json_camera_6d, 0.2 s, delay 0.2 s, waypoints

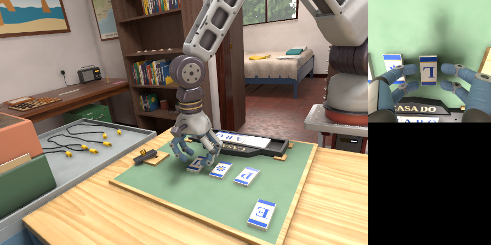R 37 107 658, 12 92 36, -85 -9 52, 41, tips 18 -29 131, 18 28 130, -18 28 130, -18 -29 131. Base. Camera 369, -12 -93 -36
{"arm": {"position": [0.037, 0.107, 0.658], "rotation": [-0.510, 0.372, -0.776, -0.851, -0.088, 0.517], "gripper": 0.041, "thumb": [0.018, -0.029, 0.131], "index": [0.018, 0.028, 0.130], "middle": [-0.018, 0.028, 0.130], "ring": [-0.018, -0.029, 0.131]}, "base": [0.000, 0.000, 0.000]}

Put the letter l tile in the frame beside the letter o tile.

{"arm": {"position": [0.038, 0.113, 0.660], "rotation": [-0.507, 0.371, -0.778, -0.853, -0.087, 0.514], "gripper": 0.041, "thumb": [0.018, -0.029, 0.131], "index": [0.018, 0.029, 0.130], "middle": [-0.018, 0.029, 0.130], "ring": [-0.018, -0.029, 0.130]}, "base": [0.000, 0.000, 0.000]}
